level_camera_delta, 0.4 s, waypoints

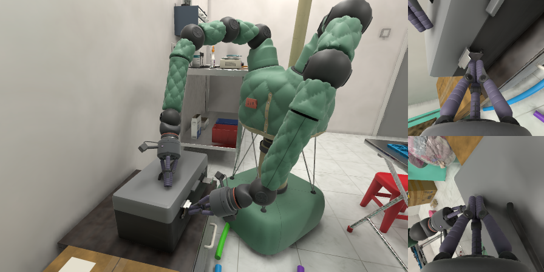R -111 379 563, 5 72 -69, -89 34 30, 2. L -29 457 529, -83 50 25, 50 43 75, 2. Camera 572, 1 35 94, 100 -2 0

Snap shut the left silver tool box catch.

R514522500501500501498 L484494504500500500498
